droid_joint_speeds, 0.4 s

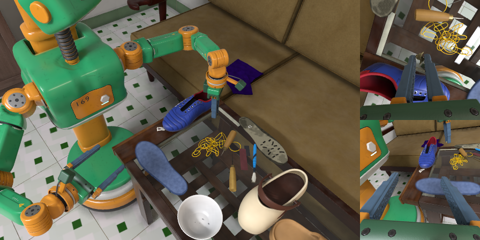R joints 56 46 -45 84 -41 91 -58, 319 -59 625, -36 89 -27, 92 29 -28, 80. L joints 83 85 -70 105 -90 98 51, 325 354 542, 9 1 -100, 52 -86 4, 15. Torso joints 364. Camera 755 -148 1273, -50 40 -77, 61 79 1

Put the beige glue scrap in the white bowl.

[0.00, 0.00, 0.00, 0.00, 0.00, 0.00, 0.00, 0.00, -0.06, -0.33, 0.03, 0.32, -0.22, -0.34, 0.06, 0.84, 0.000]
